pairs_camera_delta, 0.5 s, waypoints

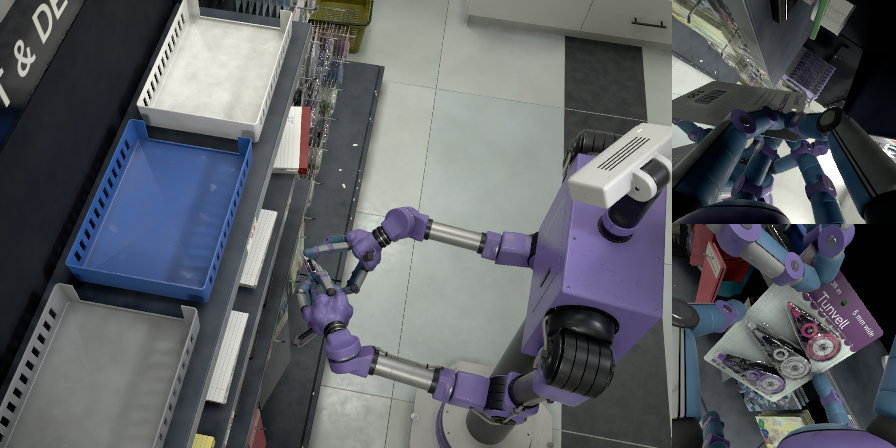R -32 145 1992, -82 56 13, -41 -73 55, 117, tips 0 -69 179, 146 0 157, 0 68 179, -145 0 159. L -58 153 1903, -30 -62 73, -93 2 -36, 1, tips 0 11 177, 10 2 178, 1 -9 178, -10 0 178. Camera 1797, 3 -54 -84

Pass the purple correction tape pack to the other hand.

R: position x=+0 y=+0 z=+0 rotation rx=+0.0 ry=+0.1 rz=+0.0 grip=-35 thumb thumb_x=+0 thumb_y=+14 thumb_z=+0 index index_x=+0 index_y=+0 index_z=+0 middle middle_x=+0 middle_y=-14 middle_z=+0 ring ring_x=-1 ring_y=+0 ring_z=-1 | L: position x=+0 y=+0 z=+0 grip=-1 thumb thumb_x=+0 thumb_y=-18 thumb_z=-12 index index_x=-35 index_y=+0 index_z=-27 middle middle_x=-1 middle_y=+30 middle_z=-23 ring ring_x=+26 ring_y=-1 ring_z=-18
